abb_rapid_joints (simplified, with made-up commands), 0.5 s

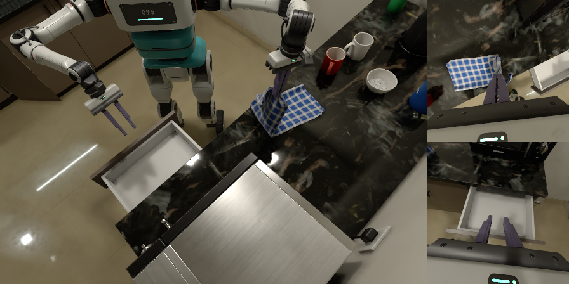R joints 92 46 -89 109 -101 58 22, 540 -84 1031, 42 42 -81, 71 -71 0, 33. L joints 91 74 -61 85 -87 111 42, 447 476 1127, 13 -12 -98, 47 -87 16, 3. Torso joints 399. Camera 1028 339 1900, -44 -9 -89, -4 100 -9
T_ROB_R: MoveAbsJ [91.7,46.0,-88.9,109.3,-100.8,57.8,21.7], v10, fine, tool0;
T_ROB_R: g_MoveTo 32.8;
T_ROB_L: MoveAbsJ [90.9,73.7,-61.2,84.7,-87.0,111.1,41.6], v10, fine, tool0;
T_ROB_L: g_MoveTo 3.1;
Set_torso [398.7];

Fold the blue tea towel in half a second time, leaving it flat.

T_ROB_R: MoveAbsJ [91.7,46.0,-88.9,109.3,-100.8,57.9,21.8], v10, fine, tool0;
T_ROB_L: MoveAbsJ [90.4,76.7,-60.7,83.4,-86.7,111.1,37.6], v60, fine, tool0;
T_ROB_L: g_MoveTo 0.0;
